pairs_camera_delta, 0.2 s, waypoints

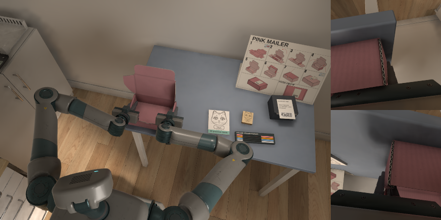R 50 -5 1359, 22 -42 88, -97 -17 15, 9. L -170 -37 1395, 20 -44 87, -97 -20 12, 9. Base. Camera 1207, -3 -51 -86

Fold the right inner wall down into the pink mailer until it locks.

R: position x=+0 y=+2 z=+5 rotation rx=-0.7 ry=+0.5 rz=+0.4 grip=-1 | L: position x=+1 y=+1 z=+3 rotation rx=+2.2 ry=-0.6 rz=+0.2 grip=-9 | base forward=+0 left=+1 turn_left=+0.0
